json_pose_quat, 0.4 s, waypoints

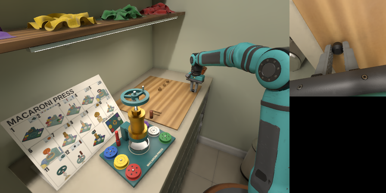R 469 -577 26, 0 0 -100, 97 -23 0, 21. Camera 337 404 559, 41 -75 -52, -89 -46 -4
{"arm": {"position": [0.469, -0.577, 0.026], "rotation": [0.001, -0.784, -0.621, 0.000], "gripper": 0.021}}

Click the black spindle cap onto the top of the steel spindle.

{"arm": {"position": [0.490, -0.463, 0.135], "gripper": 0.000}}
